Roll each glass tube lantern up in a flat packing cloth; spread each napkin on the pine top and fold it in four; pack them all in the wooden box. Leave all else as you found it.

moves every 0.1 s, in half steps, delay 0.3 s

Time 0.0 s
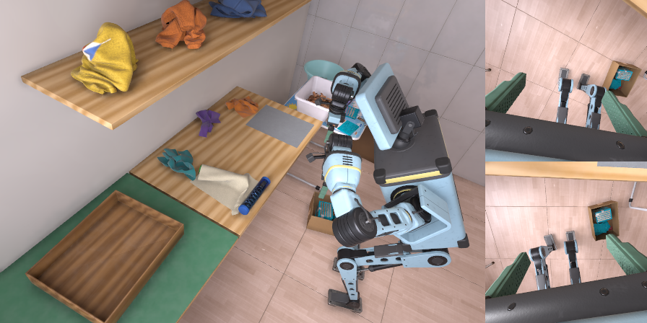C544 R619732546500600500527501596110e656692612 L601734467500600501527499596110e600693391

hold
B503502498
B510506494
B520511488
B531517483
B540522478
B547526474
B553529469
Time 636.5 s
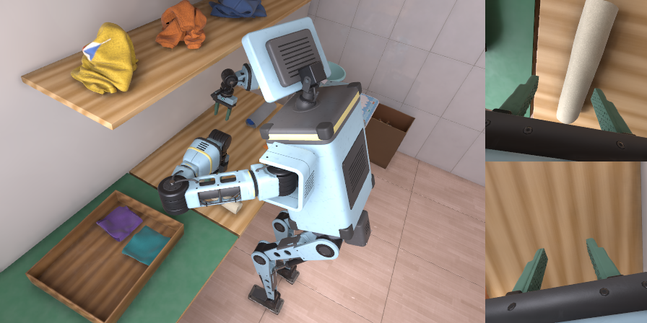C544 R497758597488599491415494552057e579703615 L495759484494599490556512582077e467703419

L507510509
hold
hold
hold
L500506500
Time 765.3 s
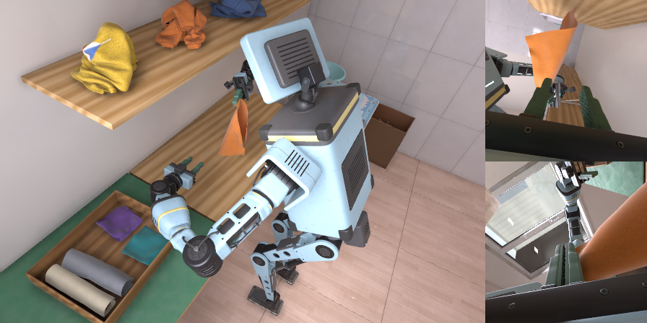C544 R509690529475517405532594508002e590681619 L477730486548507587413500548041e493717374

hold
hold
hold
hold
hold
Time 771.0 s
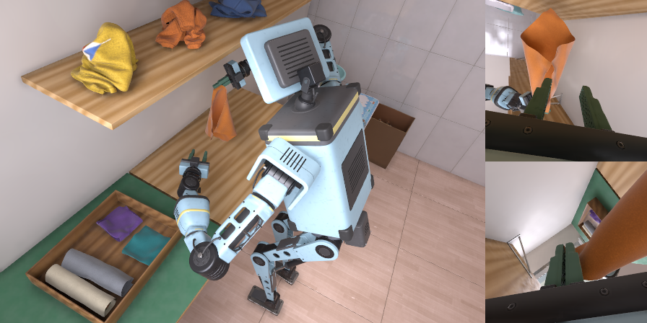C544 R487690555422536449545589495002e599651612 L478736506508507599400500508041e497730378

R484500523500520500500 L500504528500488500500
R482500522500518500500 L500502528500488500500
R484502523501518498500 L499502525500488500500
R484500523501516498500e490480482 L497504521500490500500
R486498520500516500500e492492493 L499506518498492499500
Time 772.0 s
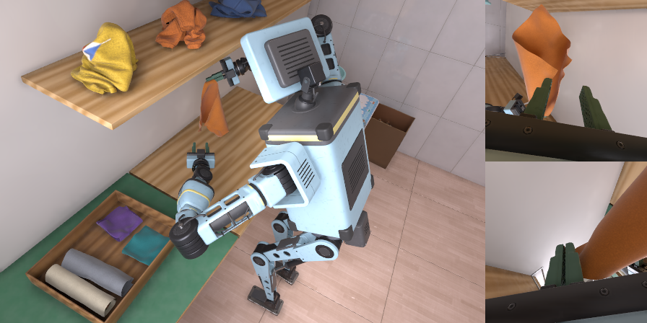C544 R478689567411538476542589482002e594637602 L477737520489507599401500489041e481718390

R498500503500502500500 L501500505500498500500
R498500503498502499500 L500500504
hold
hold
hold
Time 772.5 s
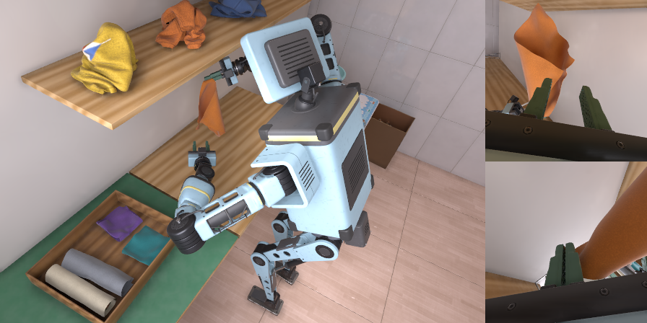C544 R477690570409539482542588479002e593636601 L477738523485507599401500485041e479718394

hold
hold
hold
hold
hold
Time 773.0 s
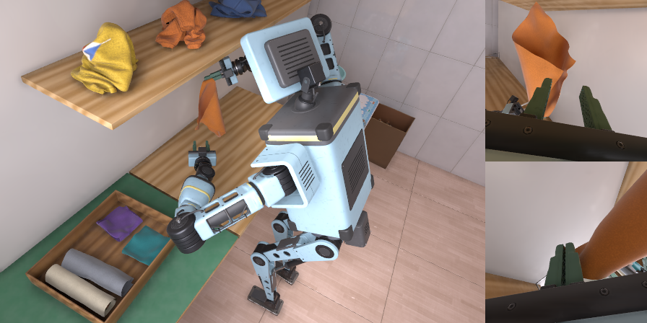C544 R476690570410539482542588478002e593636601 L477738523485507599401500485041e479718394

hold
hold
hold
hold
hold
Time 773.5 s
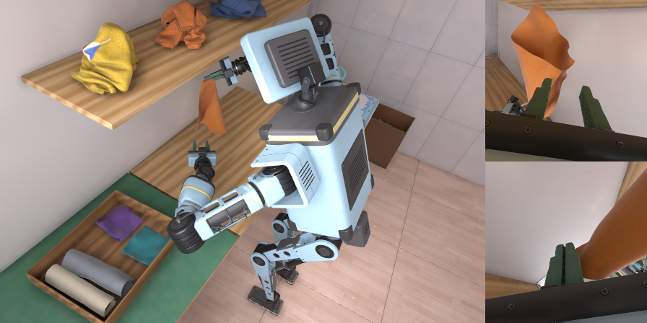C544 R476690570410539482542588479002e593636601 L477738523485507599401500485041e479718394

hold
hold
L499502502
L496502507500502500500
L493504515500504500500
L491504518500506500500
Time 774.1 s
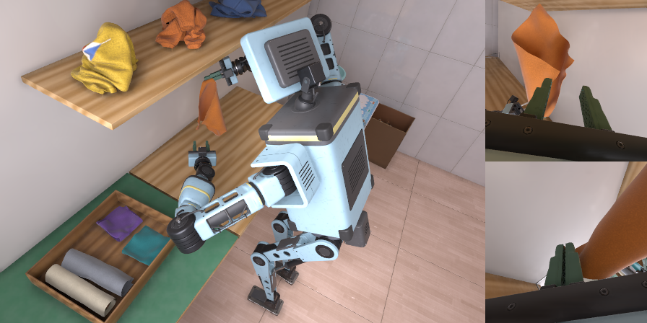C544 R476690570410539482542588479002e593636601 L477738523485507599401500485041e479718394

L488506523501508498500
L487506525501510498500
L486506527502510501500
L486506527502508501500
L486508527500508500500
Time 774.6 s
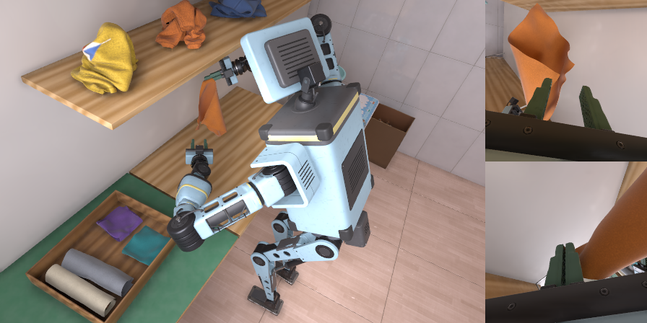C544 R476690570410539482542588478002e593636601 L475739528490506599400500490041e478720397

L488508528500510500500
L488506528500508500500
L489506526501508498500
L493504524503506499500
L498506522502506501500
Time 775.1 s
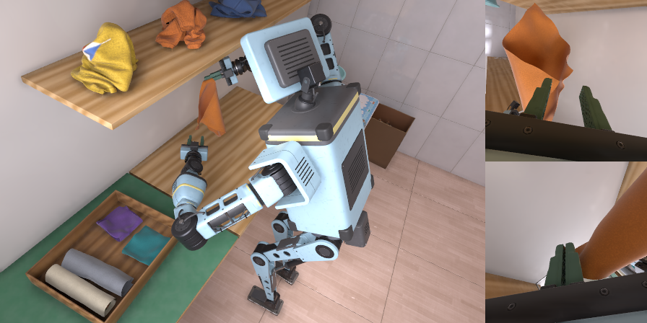C544 R476690570410539482542588479002e593636601 L471741536500506600400500499041e481731405

L498502522502504501500e510524527
L501502522501504498500
L502504520501504498500
L501500517502504501500
L500500512
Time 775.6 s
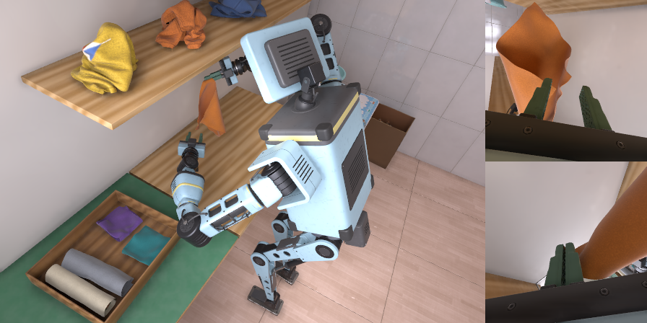C544 R476690570410539482542588479002e593636601 L470742542505504600400500505041e484739412

L500500507
L500502504
hold
L500500500
hold
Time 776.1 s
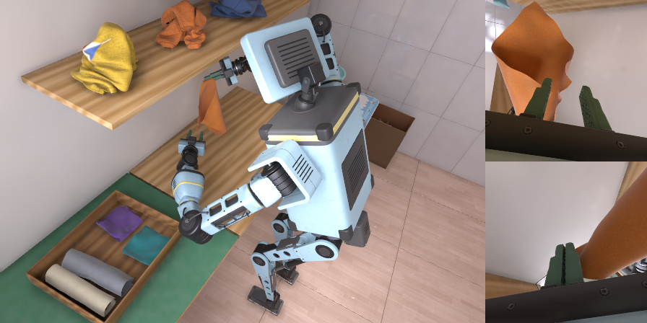C544 R476690570410539482542588479002e593636601 L470742545507503600400500507041e484741415

hold
L501500503
L500500507
L499502513
L499502518
L501502522
L501502522500500500497
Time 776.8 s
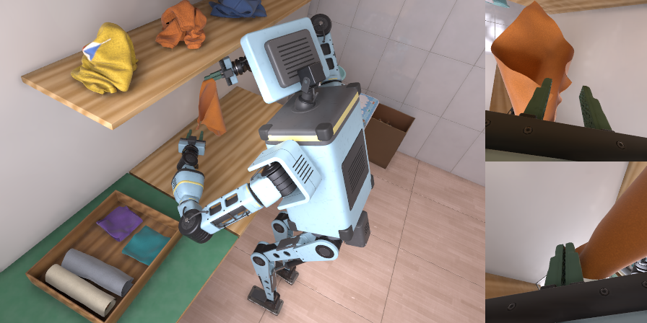C544 R476690570410539482542588478002e593636601 L470742547507503600400500507041e484741416

L499502521500500500497
L498500522
L499502521
L500502519
L501502514
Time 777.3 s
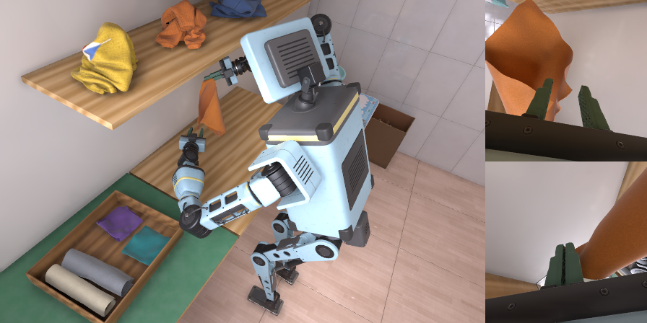C544 R476690570410539482542588478002e593636601 L470743552507503600400500507038e484741421

L499502509
hold
L499500502
hold
hold
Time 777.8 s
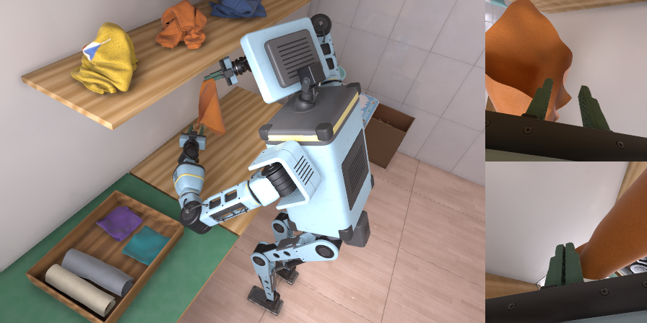C544 R476690570410539482542588479002e593636601 L470743556507503600400500507038e484742425

L500500500500500500487
hold
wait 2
L500500500500500500487
hold
hold
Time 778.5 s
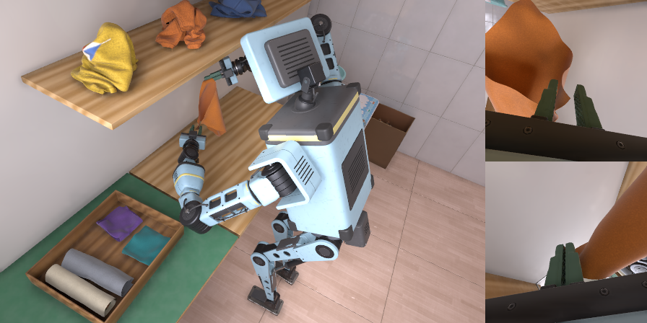C544 R476690570410539482542588479002e593636601 L470743556507503600400500507025e484742426

hold
L500500500500500500494
L500500500500500500494
L500500500500500500495
hold
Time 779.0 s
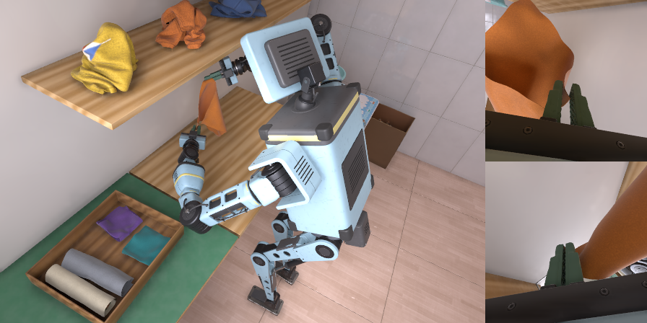C544 R476690570410539482542588478002e593636601 L470743556507503600400500507012e484742426

hold
hold
hold
hold
hold
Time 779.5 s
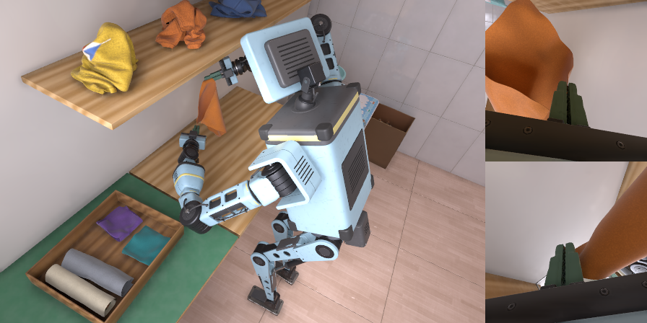C544 R476690570410539482542588478002e593636601 L470743556507503600400500507002e484742426

hold
R501502498500498500500 L499498497500502500500
R501506498500494500500 L497496493497504501500
R502510497500488500500 L494494487496506500500
R504514498499484502500 L491490480495508501500
R505518499499480502500 L488490477495510501500
